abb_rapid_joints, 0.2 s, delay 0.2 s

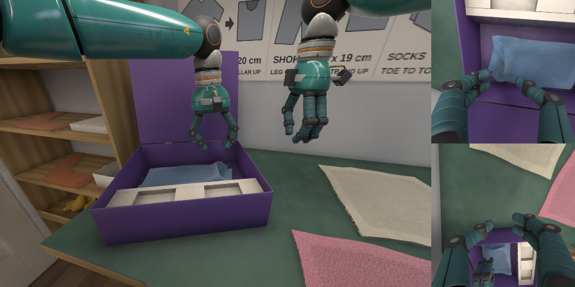R joints 85 52 -68 85 89 -90 -135, 525 -186 153, 0 0 -100, -100 -9 0, 31, tips 0 -25 145, 12 23 146, -12 23 146. L joints 85 21 -60 58 -104 88 150, 562 0 108, 2 -10 -99, -16 98 -10, 42, tips 0 30 146, 12 -29 147, -12 -29 146. Torso joints 481. Base. Head 0 24. Camera 201 0 271, 91 0 -41, 0 -100 0
T_ROB_R: MoveAbsJ [85.3,51.9,-67.9,84.5,89.0,-90.5,-135.0], vmax, fine, tool0;
T_ROB_R: g_MoveTo 30.6;
T_ROB_R: Set_thumb [0.0,-24.6,145.1];
T_ROB_R: Set_index [11.5,23.4,146.4];
T_ROB_R: Set_middle [-11.5,22.9,146.0];
T_ROB_L: MoveAbsJ [85.3,20.9,-59.9,57.5,-103.5,88.4,150.2], vmax, fine, tool0;
T_ROB_L: g_MoveTo 42.0;
T_ROB_L: Set_thumb [0.0,30.1,145.6];
T_ROB_L: Set_index [11.5,-29.3,146.7];
T_ROB_L: Set_middle [-11.5,-28.7,146.5];
Set_torso [481.3];
Set_base [0.0,0.0,0.0];
Set_head [0.0,24.1];

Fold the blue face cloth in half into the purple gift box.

T_ROB_R: g_MoveTo 30.8;
T_ROB_R: Set_thumb [0.0,-24.8,145.1];
T_ROB_R: Set_index [11.5,23.5,146.4];
T_ROB_R: Set_middle [-11.5,24.1,146.1];
T_ROB_L: MoveAbsJ [84.1,19.7,-61.5,56.8,-104.8,87.3,149.5], vmax, fine, tool0;
T_ROB_L: g_MoveTo 42.1;
T_ROB_L: Set_thumb [0.0,30.2,145.5];
T_ROB_L: Set_index [11.5,-29.4,146.6];
T_ROB_L: Set_middle [-11.5,-28.9,146.4];
